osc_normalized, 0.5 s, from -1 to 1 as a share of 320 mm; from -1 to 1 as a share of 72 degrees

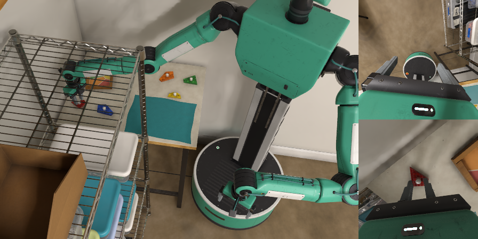R 443 -809 36, 0 0 -100, -100 -5 0, 30. L 542 124 166, 0 0 -100, 0 -100 0, 110. Base. Camera 1135 204 1416, -52 -31 -80, -57 82 5

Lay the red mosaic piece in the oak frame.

[0.003, 0.000, -0.046, -0.002, 0.000, 0.000, 1.00, 0.000, 0.001, 0.000, 0.000, 0.000, 0.000, -1.00, 0.000, 0.000, 0.000]
